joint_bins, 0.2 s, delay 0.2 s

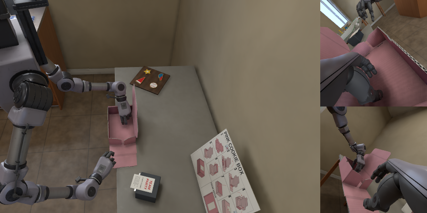R joints -42 27 87 -31 49 38, 241 -291 98, 52 42 -74, 58 47 67, 52, tips 15 13 125, 24 80 125, 5 80 125, -11 40 66, -27 37 60. L joints 18 -9 53 -149 76 69, 439 -21 26, 8 -5 -100, 22 97 -3, 42, tips 15 -19 124, 23 -75 125, 5 -75 125, -11 -40 67, -27 -38 60. Torso joints 579. Base. Camera 121 -887 1252, 37 54 -76, 87 -48 8

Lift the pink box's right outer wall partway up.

142 119 102 120 140 122 138 128 128 128 128 128 128 128 128 128 128 128 128 128 128 128 126 129 126 129 124 126 111 128 128 128 128 128 128 128 128 128 128 128 128 128 128 128 128 128 128 128
